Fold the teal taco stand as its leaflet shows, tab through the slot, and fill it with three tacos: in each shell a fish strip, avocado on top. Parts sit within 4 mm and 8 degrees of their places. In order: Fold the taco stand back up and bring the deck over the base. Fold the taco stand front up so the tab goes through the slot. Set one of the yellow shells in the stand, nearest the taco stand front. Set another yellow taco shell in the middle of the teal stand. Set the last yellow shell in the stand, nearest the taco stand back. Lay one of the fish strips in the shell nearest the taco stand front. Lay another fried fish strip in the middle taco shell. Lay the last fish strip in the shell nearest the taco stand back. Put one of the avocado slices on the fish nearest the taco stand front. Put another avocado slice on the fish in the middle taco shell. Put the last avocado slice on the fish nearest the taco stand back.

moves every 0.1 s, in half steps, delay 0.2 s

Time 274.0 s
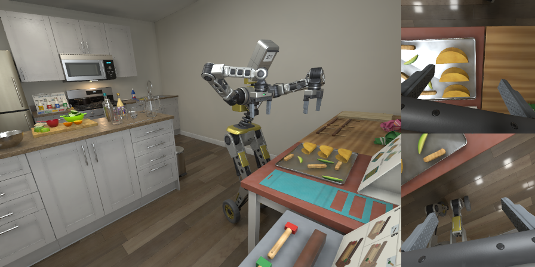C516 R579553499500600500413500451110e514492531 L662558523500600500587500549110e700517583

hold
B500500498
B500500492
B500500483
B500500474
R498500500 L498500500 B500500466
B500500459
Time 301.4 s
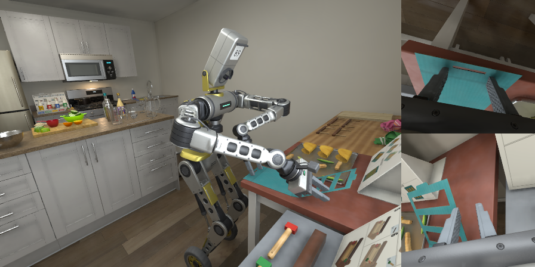C516 R598596379579560491458544421027e486538388 L562612452531590470570500572066e607544500

R542532495
R530504503e528496503
R508468510502500500500
R491440518510498504500
R477430527518496509500
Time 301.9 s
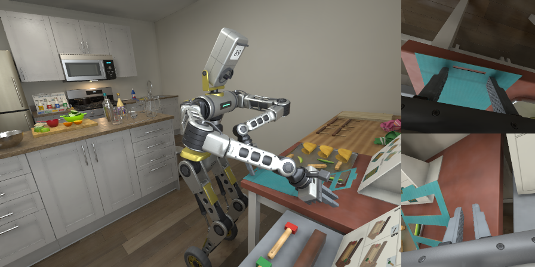C516 R605601379579560491458544421017e495541389 L562612452531590470569500572066e607544500

R467430535524492513500
R460434545526490513500
R450444554526492513500
R444454558526492513500
R440468562526492511500
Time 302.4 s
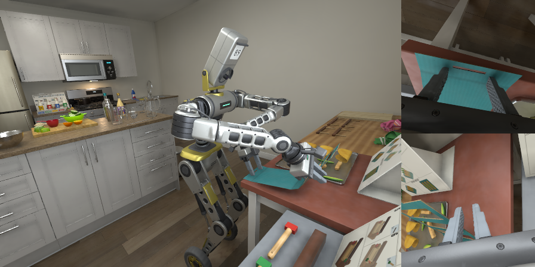C516 R597583388573568507457554428017e487532388 L562612452531590470569500572066e607544500

R438480564526494513500
R434490566526494513500
R434500566526492513500
R434516566529494515500
R436526564529494515500
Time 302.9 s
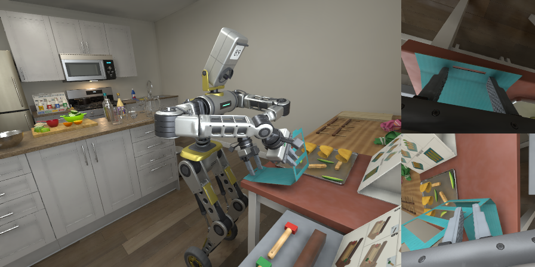C516 R579576405564571528454565439017e474531390 L562612452531590470569500572066e607544500

R442538558526494513500
R448548552522494511500
R454552546516496505500
R461552539508498500500
R471548529504500498500
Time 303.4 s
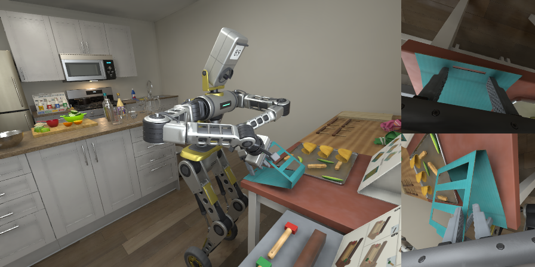C516 R563586421554570547449572453017e463535392 L562612452531590470569500572066e607544500

R477546523502500498500
R481546519502500498500
R483546517
R486544512
R488540508e502504498
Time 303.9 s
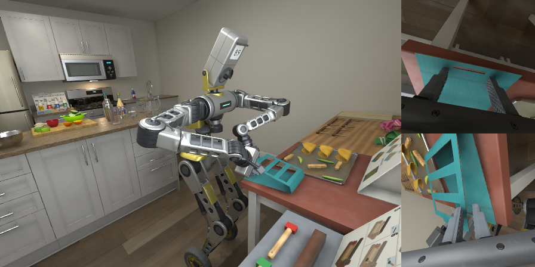C516 R556599429555567550450574455017e458539394 L562612452531590470569500572066e607544500

R494524504e502500498
Re502498498
hold
hold
R506506508
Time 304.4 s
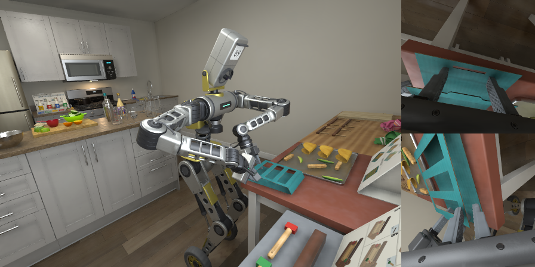C516 R554605431555567550450574455017e458540394 L562612452531590470569500572066e607544500

R513510516
R515512518
R516510513
R518508501
R518506487
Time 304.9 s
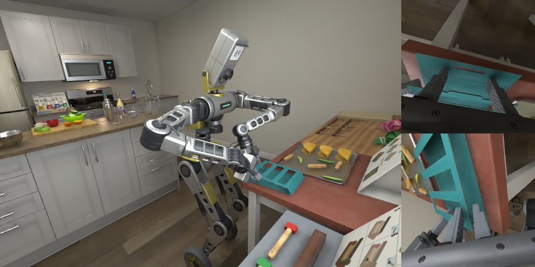C516 R556607434555567550450574455017e461540393 L562612452531590470569500572066e607544500

R517504481
R515504481
R512506486
R508510490
R504514494
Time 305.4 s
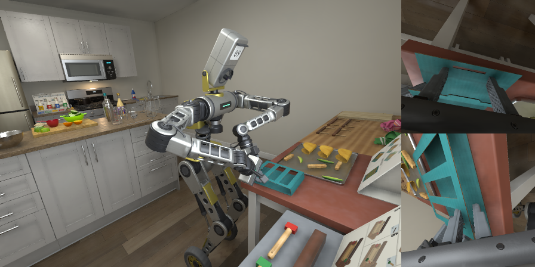C516 R560608431555567550450574455018e466541391 L562612452531590470569500572066e607544500

R500514498
hold
R500510498
L500514500502500502500
hold
L500512500502500502460
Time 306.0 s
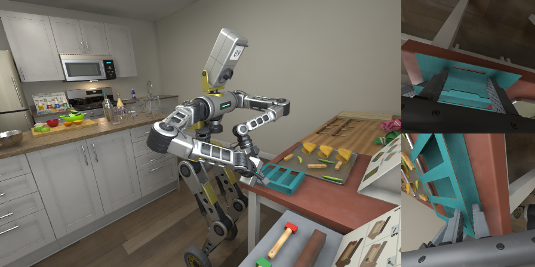C516 R561610430555567550451574455017e467542391 L562612452531590470569500572066e607544500

L494498502502500504460
L486486502500502506460
L472484493496504514474
L457492485495506524500
L449500482495508530500
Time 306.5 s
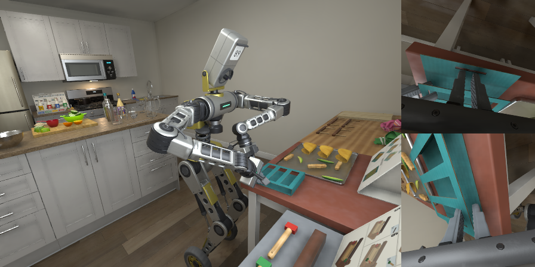C516 R561610430555567550451575455016e467542391 L560611452529591470570501572012e607544500

L445502480495508530500
L445502482495506530500
L449502482493506528500
L465510485495506522500
L480516491496504514500
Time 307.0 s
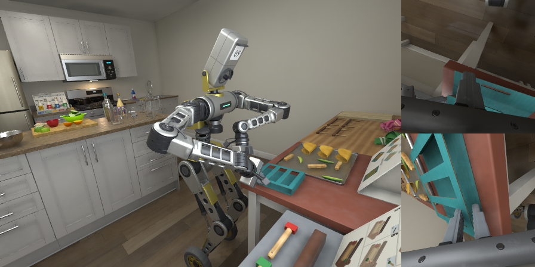C516 R561610430555567550451575455016e467542391 L545610447500593464571526566000e608549502

L494524492
L502526494
L508516492
L512504490
L512488490
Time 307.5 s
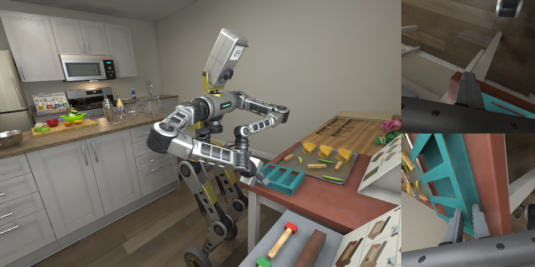C516 R561610430555567550451575455016e467542391 L541615444491592462570533564000e607554503

L508474492
L512468490500500500500
L516470485
L519476481
L523480477
